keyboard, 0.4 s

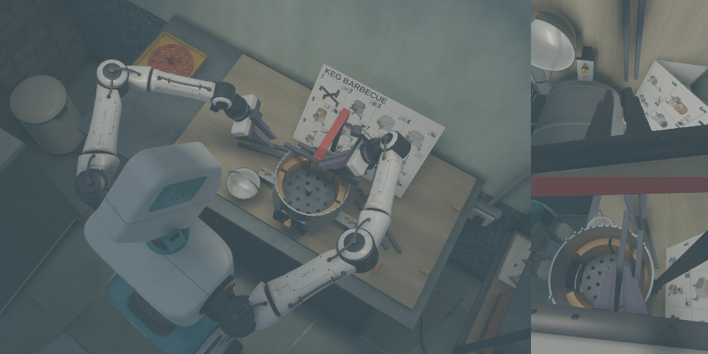R 224 1419 640, -57 81 16, 51 19 84, 12. L 66 1509 757, 54 83 -12, 22 0 98, 21. Base. Camera 1683, 3 92 39, 100 -3 0

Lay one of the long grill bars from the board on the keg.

R> f3 x12 L> d4 f68 w45 e3 l1
